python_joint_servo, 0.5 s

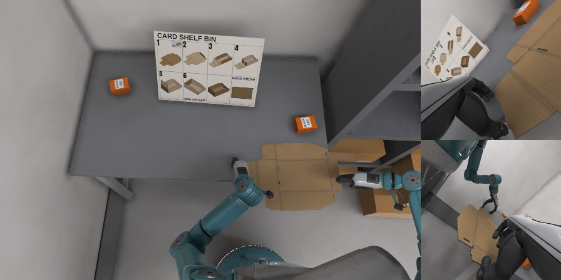R joints 26 42 -18 85 102 -77 -77, 452 -237 41, 5 37 -93, 13 92 38, 27, tips 16 18 107, 16 77 107, 6 44 75. L joints 22 19 -38 117 -9 -96 45, 454 168 21, 0 14 -99, -98 -17 -2, 63, tips 15 -7 125, 22 -86 126, 4 -85 125. Torso joints 314. Base. Camera 141 238 1167, 37 4 -93, 9 -100 -1
right.servo_j([0.458, 0.736, -0.315, 1.490, 1.779, -1.335, -1.350])
right.gripper.move(0.027)
right.move_thumb(0.016, 0.018, 0.107)
right.move_index(0.016, 0.077, 0.107)
right.move_middle(0.006, 0.044, 0.075)
left.servo_j([0.386, 0.331, -0.664, 2.041, -0.159, -1.683, 0.779])
left.gripper.move(0.063)
left.move_thumb(0.015, -0.007, 0.125)
left.move_index(0.022, -0.086, 0.126)
left.move_middle(0.004, -0.085, 0.125)
torso.move(0.314)
base.move(0.000, 0.000, 0.000)

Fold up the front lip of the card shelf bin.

right.servo_j([0.473, 0.725, -0.325, 1.463, 1.778, -1.349, -1.371])
right.move_middle(0.006, 0.043, 0.074)
left.servo_j([0.487, 0.310, -0.697, 2.038, 0.019, -1.639, 0.626])
left.gripper.move(0.096)
left.move_thumb(0.015, 0.012, 0.124)
left.move_index(0.021, -0.106, 0.124)
left.move_middle(0.004, -0.106, 0.126)
